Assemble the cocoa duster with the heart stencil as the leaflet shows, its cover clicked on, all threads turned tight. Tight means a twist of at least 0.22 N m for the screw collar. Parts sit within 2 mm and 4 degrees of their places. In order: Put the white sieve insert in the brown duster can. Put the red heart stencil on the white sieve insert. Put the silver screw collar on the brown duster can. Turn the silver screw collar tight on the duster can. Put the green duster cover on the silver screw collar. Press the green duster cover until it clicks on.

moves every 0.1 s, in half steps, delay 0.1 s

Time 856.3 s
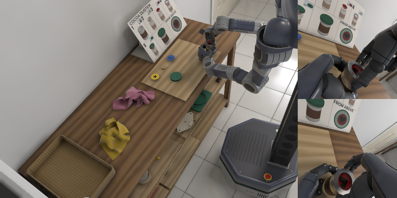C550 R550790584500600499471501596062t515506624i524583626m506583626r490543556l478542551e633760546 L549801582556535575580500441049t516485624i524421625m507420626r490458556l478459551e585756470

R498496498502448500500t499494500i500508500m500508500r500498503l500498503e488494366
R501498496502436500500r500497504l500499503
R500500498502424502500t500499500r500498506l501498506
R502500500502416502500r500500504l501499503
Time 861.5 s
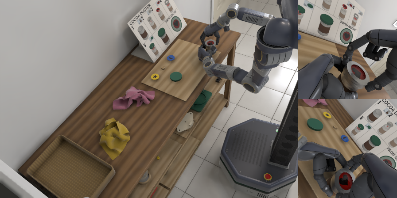C550 R549790583500600499405501530056t516510624i524581625m506581625r490543556l478542551e647756557 L549800582556534575580500440049t515485624i523422625m506421626r490457556l478459551e585756471

R502504500502576498500t500528495i498487498m500488497e494502501
R502504500502586498500t500527496e471510493
R502502502502592498500t500528496e447518478
R504502503502574498500i499487499e446518463
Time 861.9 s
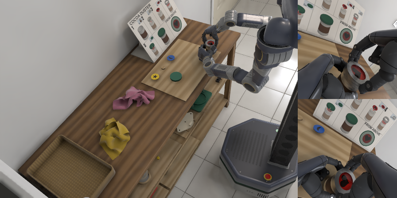C550 R549790583500600499434501575056t516509624i524581625m506581625r490543556l478542551e645757557 L549800582556534575580500440049t515485624i523422625m506421626r490457556l478459551e585756471

R504500503502550498500t500532494m500487497
R502498502502538500500t501535493i499485498m500486497
R506502499502536498500
R506502499503526496500t503535493m500485497e447494390
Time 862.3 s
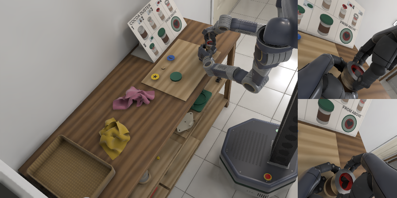C550 R549790584499600499470501595056t514509624i524580625m506581625r490543556l478542551e630760535 L549800583556535575580500440049t516485624i523422625m506421626r490457556l478459551e585756471

hold
R502502500502502498500t503533494i498486498m499486497
Rt503531494i498487498
Rt503528496i498488499m500488498
